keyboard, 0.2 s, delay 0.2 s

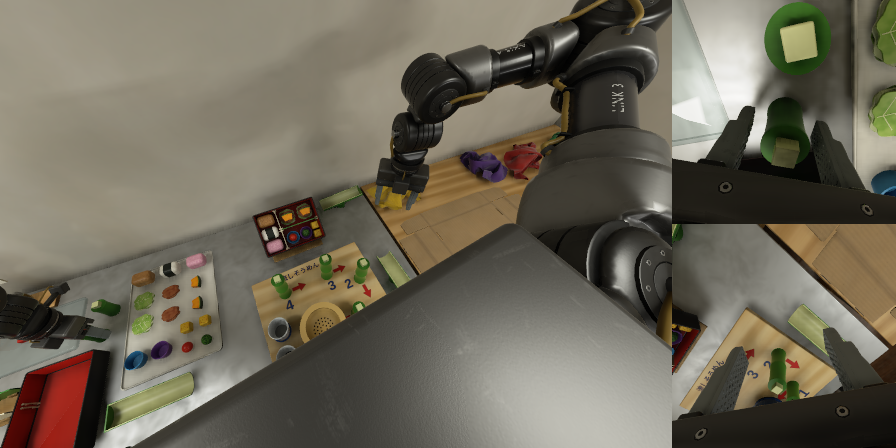R 153 459 391, 0 100 0, 97 0 -24, 72. L -669 681 104, 0 100 0, 100 0 -2, 54. Base. Camera 712, 0 82 57, 100 0 0

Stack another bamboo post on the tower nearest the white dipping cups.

L> x30
